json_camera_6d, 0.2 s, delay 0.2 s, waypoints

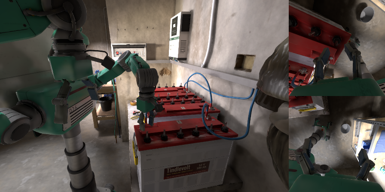R -161 35 337, 1 94 34, -17 34 -93, 116. L 11 132 586, 1 94 34, -69 25 -68, 44. Base. Camera 765, -1 -94 -34
{"right": {"position": [-0.161, 0.035, 0.337], "rotation": [0.985, 0.050, -0.164, -0.171, 0.337, -0.926], "gripper": 0.116}, "left": {"position": [0.011, 0.132, 0.586], "rotation": [0.722, 0.231, -0.653, -0.692, 0.254, -0.676], "gripper": 0.044}, "base": [0.000, 0.000, 0.000]}

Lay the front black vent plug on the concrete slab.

{"right": {"position": [-0.161, 0.035, 0.336], "rotation": [0.985, 0.050, -0.164, -0.171, 0.337, -0.926], "gripper": 0.116}, "left": {"position": [0.012, 0.184, 0.605], "rotation": [0.722, 0.232, -0.652, -0.692, 0.254, -0.676], "gripper": 0.044}, "base": [0.000, 0.001, 0.000]}
